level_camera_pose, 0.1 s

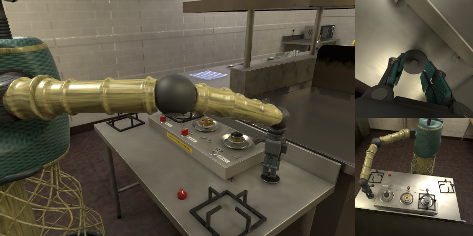R 375 600 859, 1 100 0, 55 0 83, 47. Base. Camera 1475, -1 38 92, 100 3 0
R594650465501600500555500583047 B500500500

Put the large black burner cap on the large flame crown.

R594654465
